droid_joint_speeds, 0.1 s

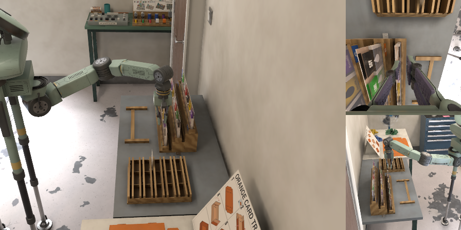R joints -21 107 84 72 76 101 47, 800 -169 153, 0 0 -100, -99 17 0, 16. Torso joints 607. Base. Camera 439 -1566 1108, 24 81 -54, 97 -26 4

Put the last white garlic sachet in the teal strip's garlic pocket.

[0.35, 0.04, 0.01, 0.12, -0.06, -0.03, -0.48, 0.87, 0.000, 0.000, 0.000, 0.00]
